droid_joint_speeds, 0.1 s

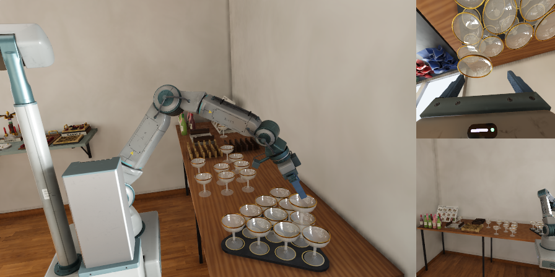R joints 71 34 -45 90 37 39 -22, -83 -627 259, -13 -47 -87, 96 -29 1, 100. Torso joints 510. Base. Camera -855 -195 729, 94 -15 -31, -18 -98 -6

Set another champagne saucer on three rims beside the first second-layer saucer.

[-0.36, -0.03, 0.01, -0.05, -0.24, 0.26, 0.17, 0.00, -0.001, 0.000, 0.000, 0.00]
